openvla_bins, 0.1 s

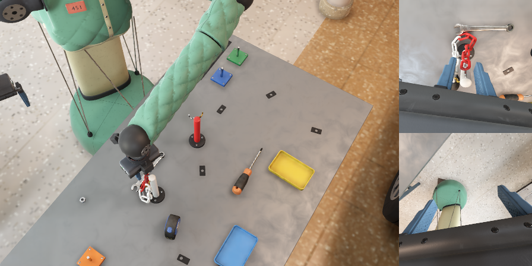R -554 -66 1238, -1 47 88, -89 40 -22, 110. L -173 121 1343, 0 47 88, 75 -58 32, 33. Base. Camera 1397, 1 -47 -88

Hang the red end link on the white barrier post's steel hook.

128 128 128 128 128 128 255 127 126 125 128 128 128 76 128 128 128
